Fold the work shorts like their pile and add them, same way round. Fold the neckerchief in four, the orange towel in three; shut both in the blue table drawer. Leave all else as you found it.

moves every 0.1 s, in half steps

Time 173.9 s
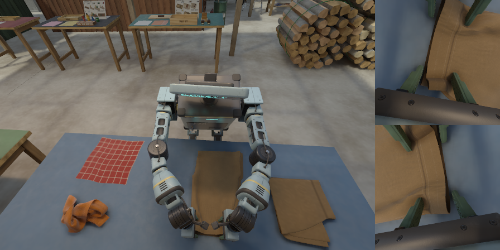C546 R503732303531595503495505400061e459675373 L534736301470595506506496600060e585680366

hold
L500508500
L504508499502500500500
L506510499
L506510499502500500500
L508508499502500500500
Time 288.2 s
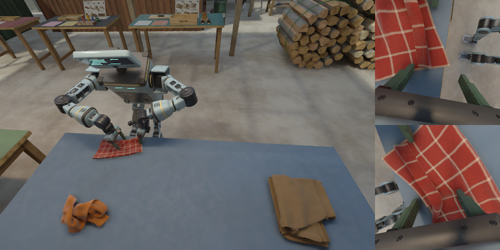C546 R377732432526596497481502402080e295670467 L413734445475597506518499598095e497660465

L492504466
L491504462
L491504458
L491504458
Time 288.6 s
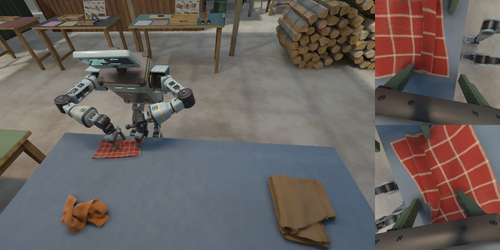C546 R377732432526596497481502402080e295670467 L411734437475597506518498598095e493661462

L491504458
L491504460
L491504460
L491504462
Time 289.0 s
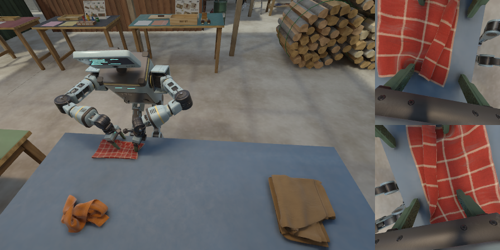C546 R377732432526596497481502402080e295670467 L410734428475597506518499598095e489662459

L492504468
L496504476
L496504482
L498504490
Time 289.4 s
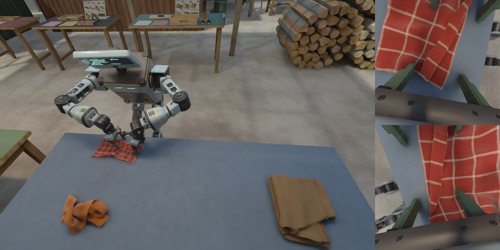C546 R377732432526596497481502402080e295670467 L409734423475597506518499598095e486663458

hold
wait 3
L502504502
L508504504
L512504508
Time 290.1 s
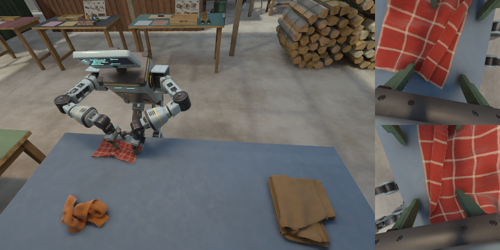C546 R377732432526596497481502402080e295670467 L409734423475597506518499598095e487663458

L516504514
L516506516
L516506514
L516506514
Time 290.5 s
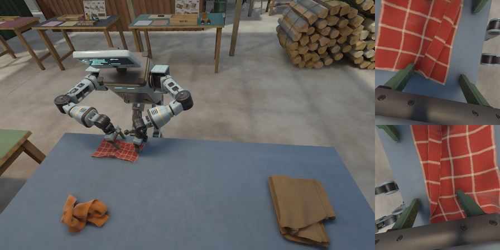C546 R377732432526596497481502402080e295670467 L413734426475597505518499598095e490663460

L514506514
L512506510
hold
hold
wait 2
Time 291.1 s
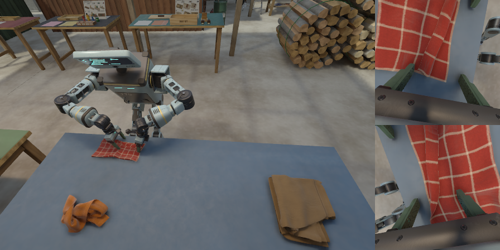C546 R377732432526596497481502402080e295670467 L414734427474597505518499598095e493663461

L502500502504500500496
L502490502504502498479
L500478500
L498470496500502498475
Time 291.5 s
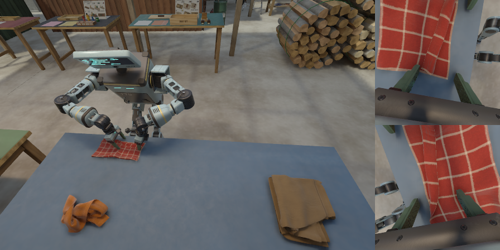C546 R377732432526596497481502402080e295670467 L414731428475597507519498598067e493663461

L494478484500504494500
L490490470500506492481
L488496466500506492500
L488498466498506494482
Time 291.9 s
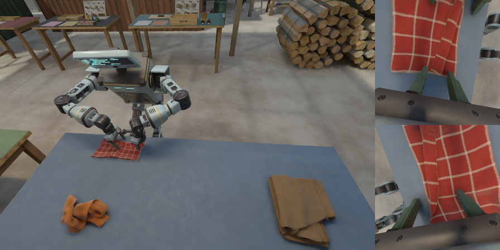C546 R377732432526596497481502402080e295670467 L412729422481598508523497597034e487661458

L486500466498506494500
L488502468500506494487
L488512474500508496500e468500484
L490524482498508498500
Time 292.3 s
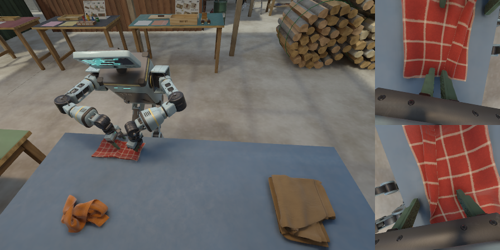C546 R377732432526596497481502402080e295670467 L410731416484598508529497596014e480661455

L494524492
L498518496
L500512498
hold
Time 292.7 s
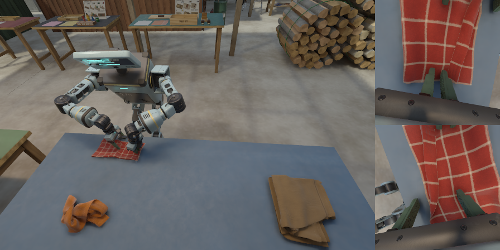C546 R377732432526596497481502402080e295671467 L409734415484598508529497596014e478663454

hold
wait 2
L498504502
L498506502
L498506500
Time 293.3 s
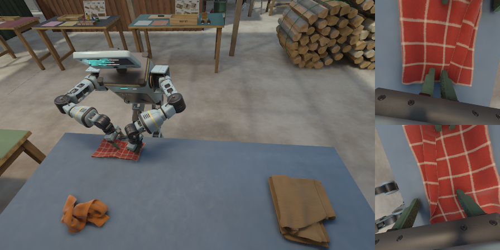C546 R377732432526596497481502402080e295671467 L409735415484599507529497596014e478663454

L500506500
L500508500
hold
L500508500502500500500
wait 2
